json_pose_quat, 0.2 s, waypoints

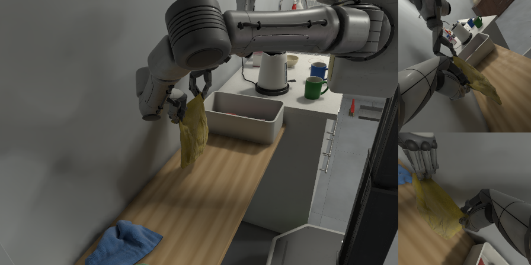R 573 22 293, -3 10 -99, 96 28 0, 0, tips 18 49 132, 28 60 135, 5 60 135, -11 55 131. L 587 214 293, 16 -13 -98, 13 99 -10, 0, tips 18 -47 132, 24 -62 136, 6 -59 134, -11 -55 131. Camera 139 1014 818, 35 -77 -54, -92 -38 -6
{"right": {"position": [0.573, 0.022, 0.293], "rotation": [0.042, -0.601, -0.798, -0.029], "gripper": 0.000, "thumb": [0.018, 0.049, 0.132], "index": [0.028, 0.060, 0.135], "middle": [0.005, 0.060, 0.135], "ring": [-0.011, 0.055, 0.131]}, "left": {"position": [0.587, 0.214, 0.293], "rotation": [0.084, 0.063, 0.993, -0.058], "gripper": 0.000, "thumb": [0.018, -0.047, 0.132], "index": [0.024, -0.062, 0.136], "middle": [0.006, -0.059, 0.134], "ring": [-0.011, -0.055, 0.131]}}

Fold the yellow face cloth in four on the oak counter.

{"right": {"thumb": [0.021, 0.075, 0.119], "index": [0.022, 0.043, 0.127], "middle": [0.006, 0.051, 0.130]}, "left": {"thumb": [0.021, -0.073, 0.118], "index": [0.021, -0.042, 0.127], "middle": [0.006, -0.052, 0.130]}}
